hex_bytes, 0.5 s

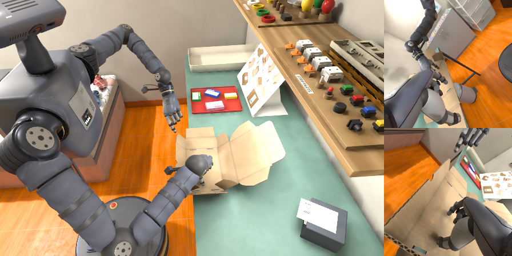R 9 796 578, 19 98 0, 0 0 100, 37, tips 15 10 125, 15 81 126, 6 43 74, -10 40 66, -22 39 60. L -111 721 814, 27 96 -7, -4 8 100, 53, tips 15 -1 124, 15 -93 126, 6 -44 74, -10 -41 66, -21 -39 60. Base. Camera 1664, -3 68 74, 100 4 0

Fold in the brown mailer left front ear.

800800800800800800A118008008007FE80E8018008008008008008008008008008928A7A208027FF7F7742800800800800800800800800800800800800800800800800800800
